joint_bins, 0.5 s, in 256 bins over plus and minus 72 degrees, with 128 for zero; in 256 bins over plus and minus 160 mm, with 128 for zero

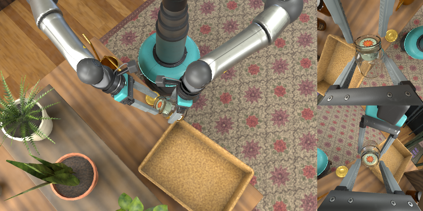R joints 89 53 -95 92 -54 50 -76, 481 -83 198, 16 72 -67, 95 6 29, 52. L joints 102 18 -109 80 106 -61 144, 489 -23 156, 12 -25 -96, -99 6 -14, 68. Torso joints 189. Camera 735 -73 985, -30 1 -95, 0 100 1

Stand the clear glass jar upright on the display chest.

130 132 130 127 130 135 125 255 128 129 128 128 128 129 128 187 128
